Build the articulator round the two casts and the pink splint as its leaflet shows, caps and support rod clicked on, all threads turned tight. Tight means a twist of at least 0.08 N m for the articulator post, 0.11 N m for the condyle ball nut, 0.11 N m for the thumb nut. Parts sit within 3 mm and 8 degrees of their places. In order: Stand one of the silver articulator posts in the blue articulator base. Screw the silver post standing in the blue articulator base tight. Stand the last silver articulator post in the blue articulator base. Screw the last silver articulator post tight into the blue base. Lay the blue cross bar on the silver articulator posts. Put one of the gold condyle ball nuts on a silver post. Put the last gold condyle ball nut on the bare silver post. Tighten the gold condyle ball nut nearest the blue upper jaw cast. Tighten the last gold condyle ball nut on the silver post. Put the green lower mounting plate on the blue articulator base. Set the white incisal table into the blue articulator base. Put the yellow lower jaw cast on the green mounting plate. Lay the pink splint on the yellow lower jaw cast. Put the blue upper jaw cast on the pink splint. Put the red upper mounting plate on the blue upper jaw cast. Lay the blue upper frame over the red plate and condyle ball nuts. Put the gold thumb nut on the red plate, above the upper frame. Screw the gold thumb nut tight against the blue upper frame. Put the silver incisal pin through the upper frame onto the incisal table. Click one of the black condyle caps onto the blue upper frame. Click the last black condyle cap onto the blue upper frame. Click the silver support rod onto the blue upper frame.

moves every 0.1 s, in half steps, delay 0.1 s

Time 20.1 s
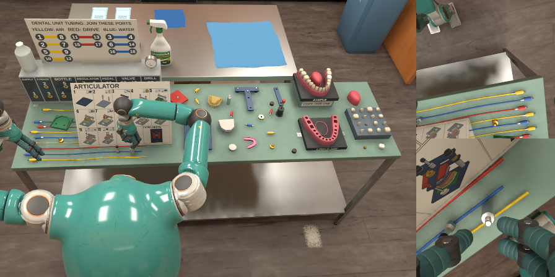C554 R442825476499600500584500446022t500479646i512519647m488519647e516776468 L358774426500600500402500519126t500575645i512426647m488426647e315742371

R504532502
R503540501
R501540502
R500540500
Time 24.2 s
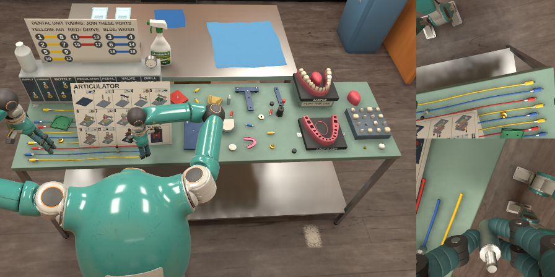C554 R461822463500600500548500412007t500488645i512511646m488512647e533776477 L370774435500600500402500519126t500575645i512426647m488426647e326742380

Rm500490496 B518470500
Ri500493498 B519467500
B520465500
B521464500
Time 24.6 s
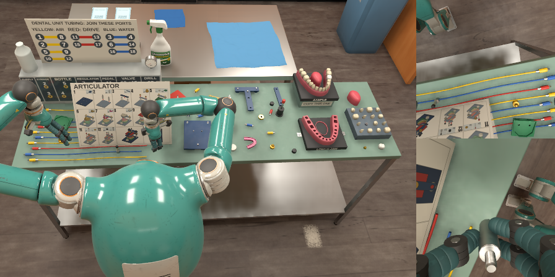C554 R475822474500600500548500412007t500487645i512511646m488512647e545776487 L384774447500600500402500519126t500575645i512426647m488426647e339742391

Rt500509496i500494497 B522463500
Rm500491496 B522461500
Ri500494498 B523460500
B523461500
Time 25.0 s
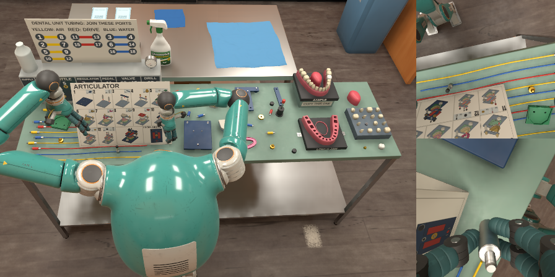C554 R488822485500600500548500412007t500487645i512511646m488512646e560776500 L397774458500600500402500519126t500575645i512426647m488426647e354742403

B523461500
B522462500
B521463500
B521464500
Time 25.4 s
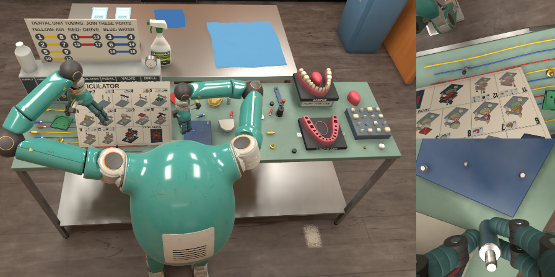C554 R503822497500600500548500412007t500487645i512511646m488512646e575776512 L412774470500600500402500519126t500575645i512426647m488426647e369742415

B520465500
L500500500 B519467500
B518469500
B517472500
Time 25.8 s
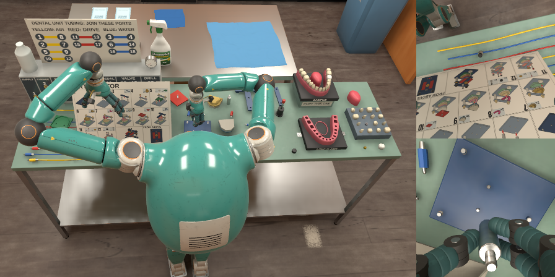C554 R517822509500600500548500412007t500487645i512511646m488512646e588776522 L426774482500600500402500519126t500575645i512426647m488426647e382742426

B515475500
B513477500
B511480500
B509484500
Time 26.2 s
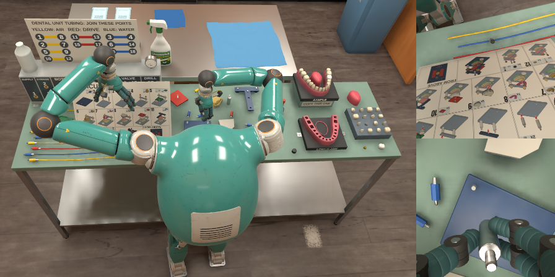C554 R526822516500600500548500412007t500487645i512511646m488512646e597776530 L435774489500600499402500519126t500575645i512426647m488426647e391742433

B507488500
B505491500
B503495500
hold
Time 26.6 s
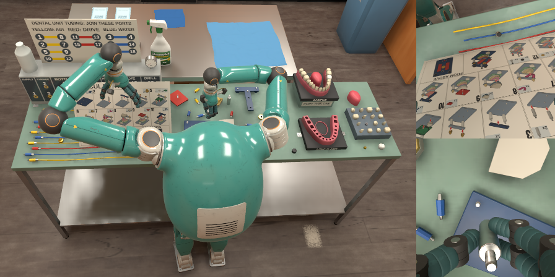C554 R529822518500600500548500412007t500487645i512511646m488512646e600776533 L438774491500600499402500519126t500575645i512426647m488426647e394742436

hold
R501498511500512500500
R507498524500522500500
R506500519500518500500
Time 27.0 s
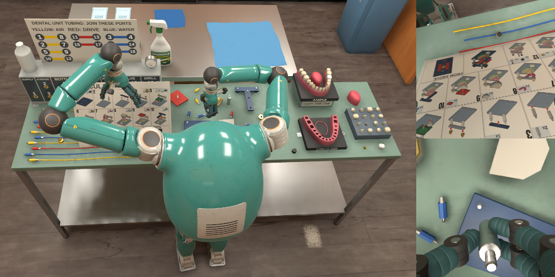C554 R529822521500600500539500408007t500487645i512511646m488512646e601776532 L437774491500600500402500519126t500575645i512426647m488426647e394742436

hold
R500500500500500500500
hold
R500500500500494500500
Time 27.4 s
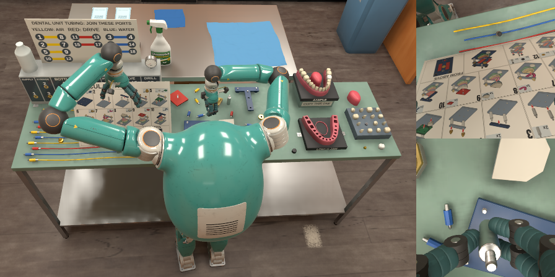C554 R529822521500600500539500408007t500487645i512511646m488512646e602776532 L437774491500600500402500519126t500575645i512426647m488426647e394742436

R498510501499464498500
R498518501499430498500
R497522499499412498500
R497524499501410497500
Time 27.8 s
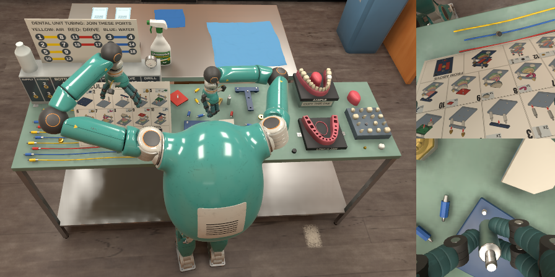C554 R529825522501600500573499432007t500487645i512511646m488512646e601778532 L438774491500600500402500519126t500575645i512426647m488426647e394742436

R497524499501410497500
R496522500499410498500
R497522499499410498500
R498524501499416498500
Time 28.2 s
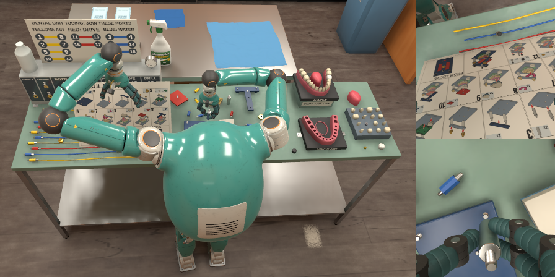C554 R528830521503600501600497492007t500487645i512511646m488512646e600780532 L438774491500600500402500519126t500575645i512426647m488426647e394742436

R498524501500440500500
R499524498500468500500
R499516498
hold
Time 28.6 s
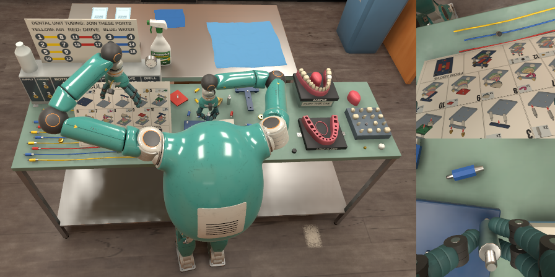C554 R528834521503600502598497522007t500487645i512511646m488512646e599782532 L438774491500600500402500519126t500575645i512426647m488426647e394742436

R500500500500500500500
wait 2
R501504502
R501508502503500501500
R501512502
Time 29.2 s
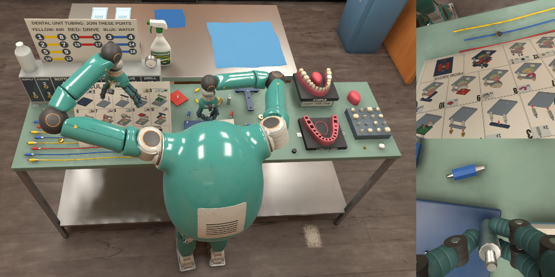C554 R528835522503600502598497522007t500487645i512511646m488512646e600783532 L438774491500600500402500519126t500575645i512426647m488426647e394742436

R500510500
R500506500
hold
hold
R500502500498524501500
